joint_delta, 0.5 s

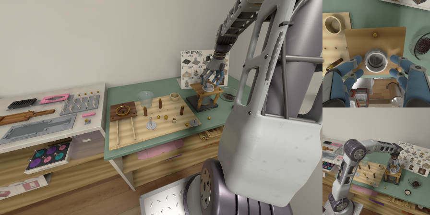R joints 33 25 95 0 59 58, 780 -302 975, 1 0 -100, 0 -100 0, 64, tips 19 -40 146, 18 40 147, -18 40 146, -18 -40 146. Torso joints 336. Head -18 43. Camera 315 164 1313, 70 -23 -68, -31 -95 0

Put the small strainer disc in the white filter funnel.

R485463525481539523478t500513500i500487500m500487500r500513500 E499500
